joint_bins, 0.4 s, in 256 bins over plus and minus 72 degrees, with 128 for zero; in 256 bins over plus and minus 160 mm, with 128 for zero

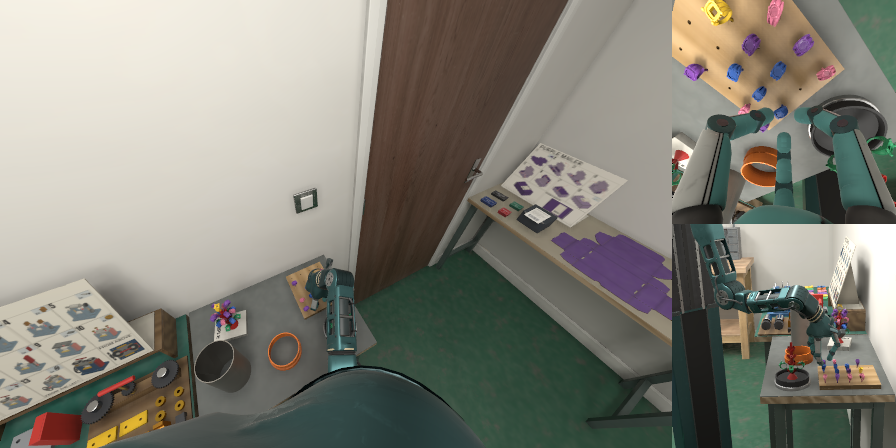R joints -21 9 91 33 -70 138, 433 215 76, -5 11 -99, -47 -88 -7, 29, tips 0 -23 153, 20 12 153, -20 11 153. Torso joints 835. Base. Head 20 47. Camera 105 27 880, 64 23 -73, 34 -94 0

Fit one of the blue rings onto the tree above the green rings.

128 129 125 128 129 127 47 128 130 127 127 127 127 129 128 127 128 128 128 128 128 128
